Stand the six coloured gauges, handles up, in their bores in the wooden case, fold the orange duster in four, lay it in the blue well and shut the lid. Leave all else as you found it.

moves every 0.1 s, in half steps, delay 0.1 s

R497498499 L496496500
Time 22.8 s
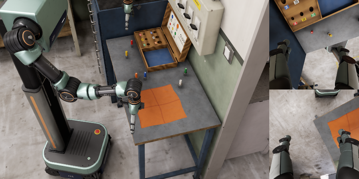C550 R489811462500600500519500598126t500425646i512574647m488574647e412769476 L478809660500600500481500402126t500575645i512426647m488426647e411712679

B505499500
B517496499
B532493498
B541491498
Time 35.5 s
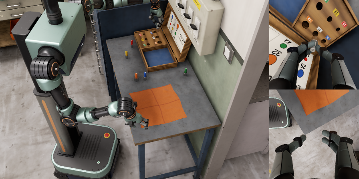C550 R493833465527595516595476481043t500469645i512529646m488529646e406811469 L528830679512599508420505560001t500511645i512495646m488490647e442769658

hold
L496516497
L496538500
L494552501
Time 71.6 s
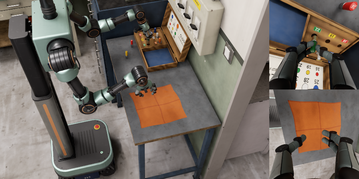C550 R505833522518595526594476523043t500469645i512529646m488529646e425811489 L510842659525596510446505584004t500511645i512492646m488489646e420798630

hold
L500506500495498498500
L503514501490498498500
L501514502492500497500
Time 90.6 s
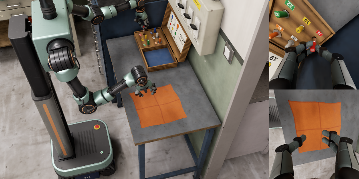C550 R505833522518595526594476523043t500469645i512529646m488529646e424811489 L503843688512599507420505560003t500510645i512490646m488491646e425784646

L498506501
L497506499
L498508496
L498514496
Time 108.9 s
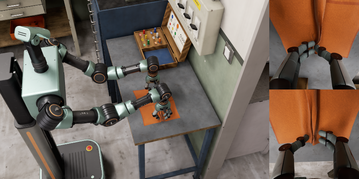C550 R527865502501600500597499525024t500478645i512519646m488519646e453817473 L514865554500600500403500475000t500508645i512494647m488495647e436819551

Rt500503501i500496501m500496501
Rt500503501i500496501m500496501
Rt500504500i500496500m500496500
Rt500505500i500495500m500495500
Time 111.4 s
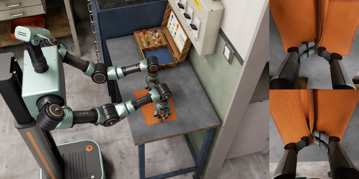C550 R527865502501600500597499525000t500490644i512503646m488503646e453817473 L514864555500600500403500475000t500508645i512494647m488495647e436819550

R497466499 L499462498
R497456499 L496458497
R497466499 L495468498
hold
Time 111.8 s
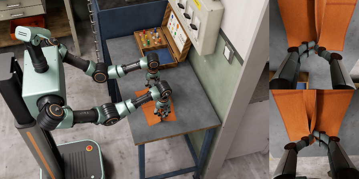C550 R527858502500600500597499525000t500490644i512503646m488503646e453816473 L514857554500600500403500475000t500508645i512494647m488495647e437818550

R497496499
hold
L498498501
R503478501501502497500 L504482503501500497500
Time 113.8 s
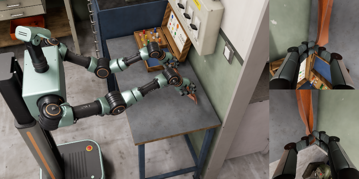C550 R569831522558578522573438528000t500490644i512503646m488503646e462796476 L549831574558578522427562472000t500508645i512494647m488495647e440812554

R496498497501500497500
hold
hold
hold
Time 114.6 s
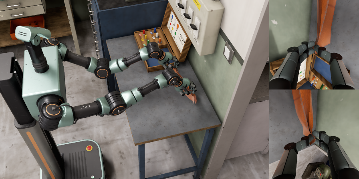C550 R569831522559578522573437528000t500490644i512503646m488503646e462797476 L549831574559578522427563473000t500508645i512494647m488495647e440813554

hold
hold
R495496498
hold
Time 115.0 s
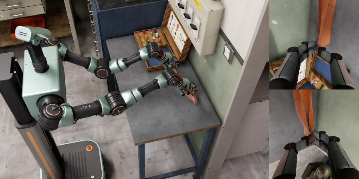C550 R569831522559578522573437528000t500490644i512503646m488503646e462797476 L549831573559578522427563473000t500508645i512494647m488495647e440813554

R495498498
hold
hold
hold
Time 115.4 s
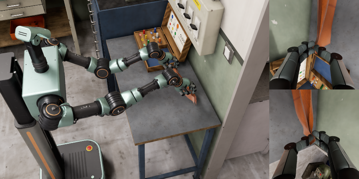C550 R569831522559578522573437528000t500490644i512503646m488503646e462797476 L549831573559578522427563473000t500508645i512494647m488495647e440813554

hold
hold
B499497502
B498490508
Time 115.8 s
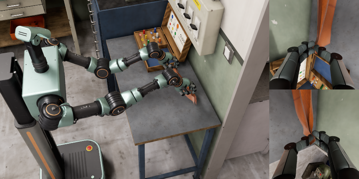C550 R569831522559578522573437528000t500490644i512503646m488503646e462797476 L549831573559578522427563473000t500508645i512494647m488495647e440813554

B497480516
B495471523
B493461530
B492453537
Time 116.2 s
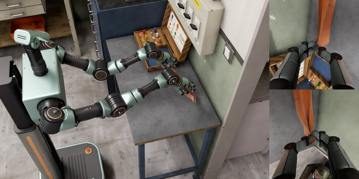C550 R567831524558578525571437531000t500490644i512503646m488503646e463797473 L545831574558578525429563469000t500508645i512494647m488495647e438813550

B492446542
B491441547
B491435552
B490432554
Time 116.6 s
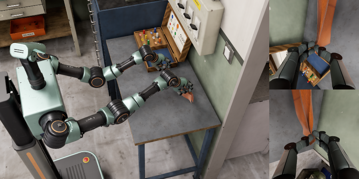C550 R564831526554578532567437540000t500490644i512503646m488503646e466797463 L535831573554578532433563460000t500508645i512494647m488495647e432813537

B490430556
B490429557
B490428557
B490428556
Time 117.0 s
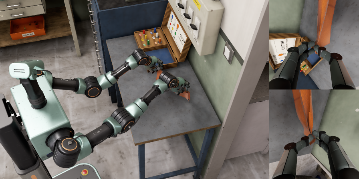C550 R559830528548578541559437550000t500490644i512503646m488503646e473797450 L523830570548578540440563450000t500508645i512494647m488495647e427813518

B490431554
B491437550
L498498501 B491442547
B492449541
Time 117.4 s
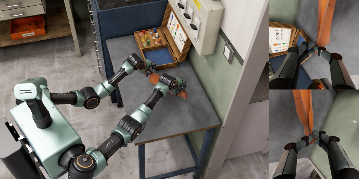C550 R554830528541578548551437558000t500490644i512503646m488503646e481797439 L513830565541578547449563442000t500508645i512494647m488495647e426813499

B493456536
B494463530
B496472522
B497482514
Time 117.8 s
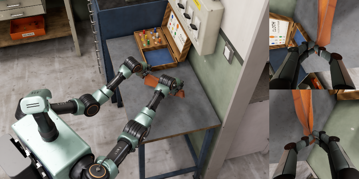C550 R551831529537578551545437563000t500490644i512503646m488503646e487797433 L506830561536578551455563437000t500508645i512494647m488495647e426813486

B499492507
hold
hold
hold
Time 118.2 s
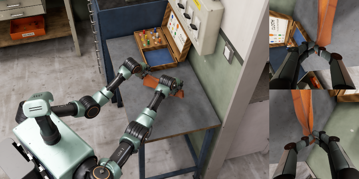C550 R551831530536578552544437564000t500490644i512503646m488503646e489797431 L505831561536578552456563436000t500508645i512494647m488495647e427813483

hold
hold
hold
hold
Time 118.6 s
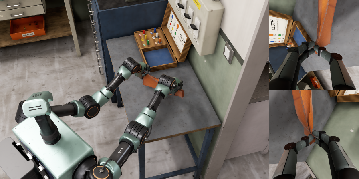C550 R550831530536578552544437564000t500490644i512503646m488503646e489797431 L505830561536578552456563436000t500508645i512494647m488495647e426813483

hold
hold
hold
hold
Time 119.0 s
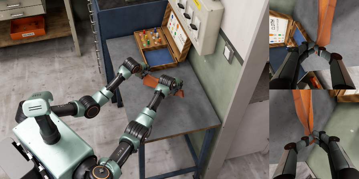C550 R550831530536578552544437564000t500490644i512503646m488503646e489797431 L505831561536578552456563436000t500508645i512494647m488495647e426813483

hold
hold
R492516488496500502500 L492516488496500502500
R485534478492500506500 L485536478492498506500
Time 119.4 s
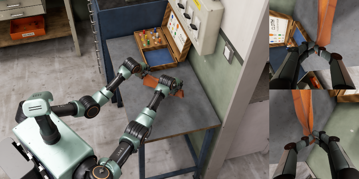C550 R550831530536578552544437564000t500490644i512503646m488503646e489797431 L505831561536578552456563436000t500507645i512494647m488495647e426813483

R474542466486500512500 L477544467486498512500
R469536455480500514500 L470536457482500513500
R463540447477500516500 L464538449477500516500
R460542446475500517500 L460542446475500517500
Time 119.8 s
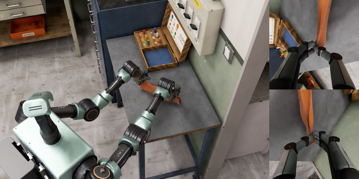C550 R546840522529586542548448571000t500490644i512503646m488503646e488802430 L500839554529585543452552429000t500508645i512494647m488495647e425816481

R458548442474500519500 L459550444474500519500
R458552442474500519500 L460552442474500519500
R459556440474500519500 L459554440474500519500
R458552442473498518500 L458552442473500518500
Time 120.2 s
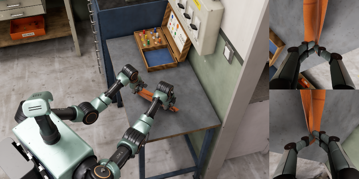C550 R537850511517595526554469578000t500490644i512503646m488503646e486807428 L492850542517595526447531421000t500508645i512494647m488495647e424820478

R462546445477498518500 L461548448476500514500
R464542449482500518500 L464544453477500511500
R470536457487500515500 L469536459481500507500
R476528465490500512500 L474526466485500505500
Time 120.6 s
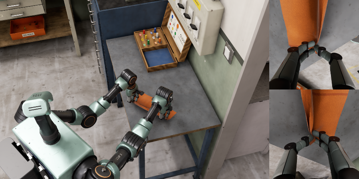C550 R530860500505599511556488582000t500490644i512503646m488503646e484812426 L484861531508599509444512418000t500508645i512494647m488495647e422824476

R487514478495500507500 L485514478
R495504489497500504500 L494504492496502502500
R498498496
hold
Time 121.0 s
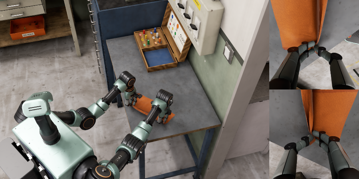C550 R527864496501600508556493582000t500490644i512503646m488503646e484815425 L482863527507600504444507418000t500508645i512494647m488495646e420827474

hold
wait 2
R498496501
hold
hold
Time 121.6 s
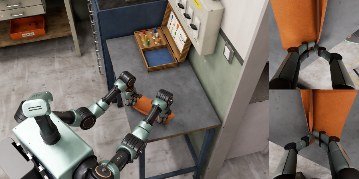C550 R527863496501600508556493582000t500490644i512503646m488503646e484815425 L482863527507600504444507418000t500508645i512494647m488495646e420827475

hold
Rm500492496
R499496498t500503498i500499498m500500499 L499496498t500496497i500503497m500501498
Rt500489500i500515500m500515500 Lt500511500i500487500m500486500
Rt500480501i500525500m500522500 L499496498t500522501i500478500m500478501
R498494496t500480502i500524501m500523501 L499494498t500523502i500477501m500477501
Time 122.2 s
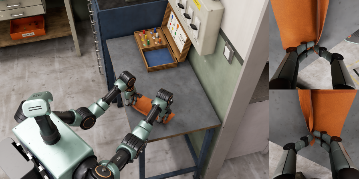C550 R527863496501600508556493582008t500485644i512510646m488510646e484814425 L482863527507600504444507418006t500512645i512489646m488489646e420827475

R498492496 L498492496t500514500
R494492492503500501500 L494490492498500496500i500494500
R491490487504500505500 L488490486496500493500
R490488485505500506500 L487486486496500491500
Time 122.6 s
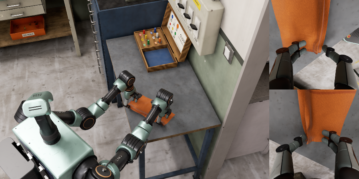C550 R527862496500600509556493582043t500469646i512529647m488529647e484815425 L481862526508600503444507418043t500531645i512471647m488470647e420827474

R491486487505496506500 L490482489495502494500
R494486492504480505500 L496482495497520495500
R498484496504458500500 L502480504502542495500
R503482501505434496500 L504476509506566495500
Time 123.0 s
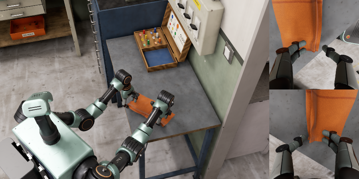C550 R526860494496599512549492587044t500469646i512530647m488529647e483818423 L480859525513599500437508423044t500531645i512471647m488470647e418829474

R504480505507416492500 L506470513509582496500
R506476508507410492500 L509466513511590495500
R507474510509408491500 L512462516512592492500
R511468513511406490500 L513462514513596491500
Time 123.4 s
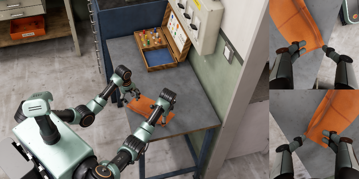C550 R527856495493599513493486599044t500469646i512530647m488529647e486816423 L482853527516599497406515470044t500531645i512471647m488470647e418826478

R509468513511406490500 L516464510513596491500
R506466513511406490500 L521468501515600490500
R503470510513410489500 L523476493516598492500
R496472506514414487500 L527484482518602491500
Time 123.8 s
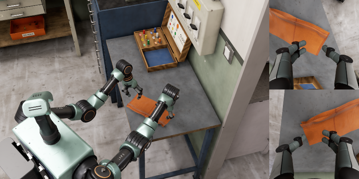C550 R529850498490598515433482572044t500469646i512530647m488529647e489810425 L486847529520598495410520539044t500531645i512471647m488470647e420821483

R488476503513418485500 L528490475521602492500
R477486498510420484500 L525498470522604494500
R472494493509420482500 L524504468522604494500
R469502491509420482500 L527508464522606494500
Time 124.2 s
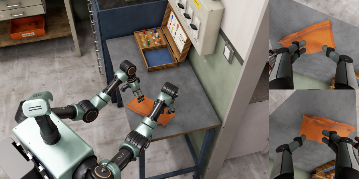C550 R526846499490598518403487521044t500469646i512530647m488529647e488810426 L492846525520598494460514591044t500531645i512471647m488470647e424819481

R471506490509420482500 L528508462522606494500
R472508489507420483500 L527508464522604494500
R475506490507422483500 L523506469522600494500
R479504493505432487500 L517504476518586496500
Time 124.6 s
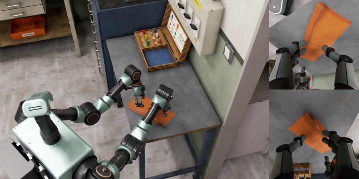C550 R521847497492598519406499465044t500469646i512530647m488529647e482816425 L498848518520598494532499595044t500531645i512471647m488470647e427818476

R483504493504446494500 L511502481513566496500
R491502495501470497500 L506500490507536496500
R496500497502488499500 L502500495504514498500
L499498498
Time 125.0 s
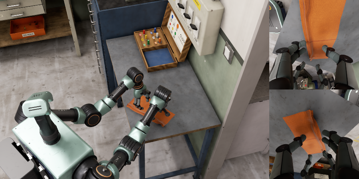C550 R518848496491598519422505438044t500469646i512530647m488529647e480818424 L500848515519598494566491575044t500531645i512471647m488470647e429817473

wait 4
L497498499
hold
hold
hold
B500501499
B500505496
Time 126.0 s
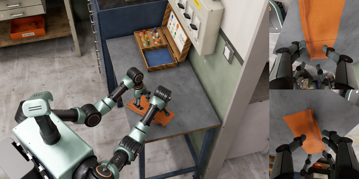C550 R518848497491598519422505437044t500469646i512530647m488529647e480818424 L500848515519598495566491574044t500531645i512471647m488470647e429818473

B501510492
B501516487
B501521483
B501526479
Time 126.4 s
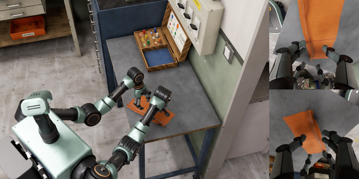C550 R518848496491598520421505439044t500469646i512530647m488529647e478818425 L501848515519598494568491573044t500531645i512471647m488470647e428818475

L496496500 B502531475
B502537470
B503541466
B503546463
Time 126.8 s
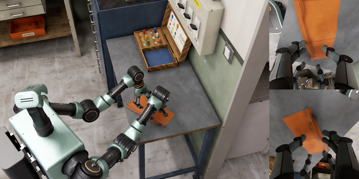C550 R517848497492598520417505445044t500469646i512530647m488529647e472818428 L501848517519598493573491568044t500531645i512471647m488470647e425818482

B504549460
B504554456
B505557453
B505562449
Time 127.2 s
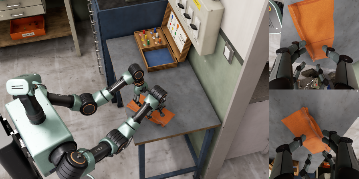C550 R515848498495598521411505454044t500469646i512530647m488529647e463818435 L501848520518598491580491559044t500531645i512471647m488470647e422817493

B506565447
B506568444
B506571442
B506572440
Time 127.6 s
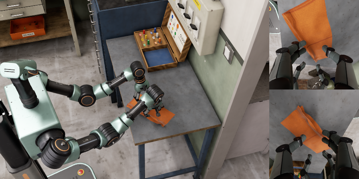C550 R512848500498598521405505468044t500469646i512530647m488529647e452818445 L502848523516598488588491547044t500531645i512471647m488470647e421817509

B507573440
B508576437
B507576437
B507578436
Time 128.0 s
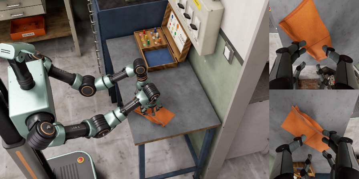C550 R510848502502598521401505485044t500469646i512530647m488529647e441818459 L504848527514598486595491530044t500531645i512471647m488470647e421817527

B507578436
B508579436
B508578436
B508578436
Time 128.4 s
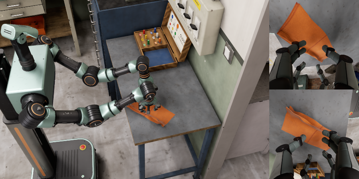C550 R508848505506598521400505504044t500469646i512530647m488529647e432818475 L507848530511598483599491512044t500531645i512471647m488470647e425817546

B507577436
B507574439
B507573440
B507572440
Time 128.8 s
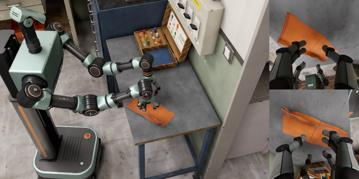C550 R507848508509598519403505522044t500469646i512530647m488529647e427818492 L510848533508598481599491495044t500531645i512471647m488470647e433817563

B506570442
B506567445
B505563448
R497498499 B505559452
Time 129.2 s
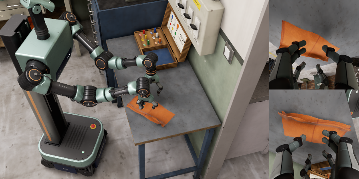C550 R506848511512598518408505538044t500469646i512530647m488529647e424818509 L514848535505598480597491478044t500531645i512471647m488470647e442817577

B504556454
B504551458
B503547461
B503542465
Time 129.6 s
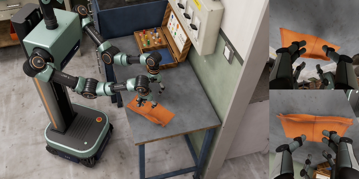C550 R506848513514598516413505550044t500469646i512530647m488529647e425819522 L517848536502598480593491465044t500531645i512471647m488470647e452817588

B503539468
B502534472
B501529476
B501523481
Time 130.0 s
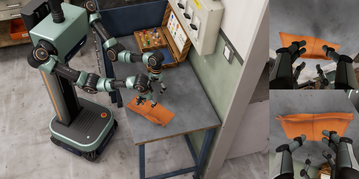C550 R506848515516598514418505558044t500469646i512530647m488529647e426819531 L519848537500598480590491457044t500531645i512471647m488470647e459817594

B501519484
B501513489
B500508494
hold
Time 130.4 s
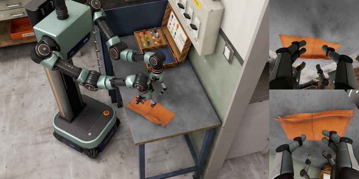C550 R506848515517598513421505561044t500469646i512530647m488529647e427819536 L520848537499598480587491452044t500531645i512471647m488470647e463818597

hold
hold
hold
hold
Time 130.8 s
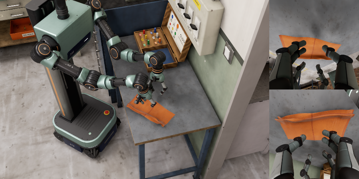C550 R506848515517598514421505562044t500469646i512530647m488529647e427819536 L520848537499598480587491452044t500531645i512471647m488470647e463818597

R495520494496504506500 L494520487507502501500
R493542486494506514500 L489540474512504503500
R491554482493508517500 L489550468515506504500
R494550483494508514500 L491548469515506504500
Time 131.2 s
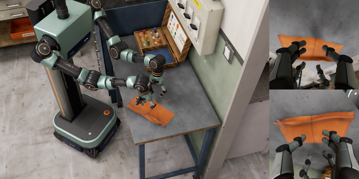C550 R505853514512599511423502563044t500469646i512530647m488529647e427818536 L519853534498599484587494451044t500531645i512471647m488470647e463815595

R493550486493508512500 L490546471515506504500
R496542491495504509500 L491540482
R496532497 L493534495504500500500
R496518500 L495522503
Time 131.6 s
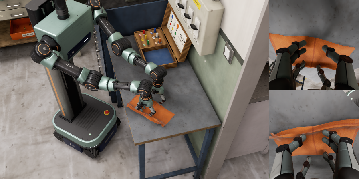C550 R504863511503600507426498567044t500469646i512530647m488529647e428816534 L518862529495600494585501447044t500531645i512471647m488470647e467804592

L497506504
hold
Li500499500
Rt500503500i500497500m500497500 Lt500497500i500503500m500504500
